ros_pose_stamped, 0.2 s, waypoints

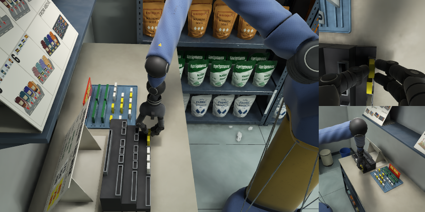R 177 -768 84, 5 -6 -100, -33 94 -8, 8, tips 0 -16 176, 15 14 178, -15 14 178. Base. Camera 947 -506 1037, -69 -20 -70, -32 95 5
pose: {position: {x: 0.1773, y: -0.7680, z: 0.0843}, orientation: {x: -0.169, y: 0.985, z: -0.035, w: 0.019}}
gripper: {position: 0.0076}
thumb: {thumb_x: 0.0000, thumb_y: -0.0158, thumb_z: 0.1761}
index: {index_x: 0.0152, index_y: 0.0144, index_z: 0.1776}
middle: {middle_x: -0.0152, middle_y: 0.0142, middle_z: 0.1780}
base: {forward: 0.0000, left: 0.0000, turn_left: 0.000}

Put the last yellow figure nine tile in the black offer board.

pose: {position: {x: 0.1794, y: -0.7694, z: 0.0816}, orientation: {x: -0.170, y: 0.985, z: -0.017, w: 0.003}}
gripper: {position: 0.0000}
thumb: {thumb_x: 0.0000, thumb_y: -0.0085, thumb_z: 0.1734}
index: {index_x: 0.0152, index_y: 0.0093, index_z: 0.1756}
middle: {middle_x: -0.0152, middle_y: 0.0089, middle_z: 0.1761}
base: {forward: 0.0000, left: 0.0001, turn_left: 0.000}
